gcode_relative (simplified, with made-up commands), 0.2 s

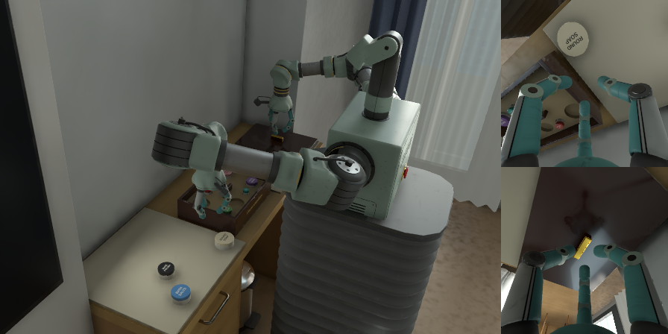R 465 -509 71, 0 0 -100, 0 -100 0, 32, tips 0 -24 147, 21 12 146, -20 12 147. L 425 122 103, 0 -1 -100, 8 100 -1, 44, tips 0 30 147, 26 -15 147, -26 -15 147. Base. Camera -150 1165 985, 34 -78 -52, -90 -42 5

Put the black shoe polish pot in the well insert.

T1 G91 G1 X0.0 Y0.0 Z0.0 A0.0 B0.0 C0.0 S32.1
T2 G91 G1 X3.9 Y46.3 Z-5.7 A0.2 B-0.1 C-3.0 S43.6
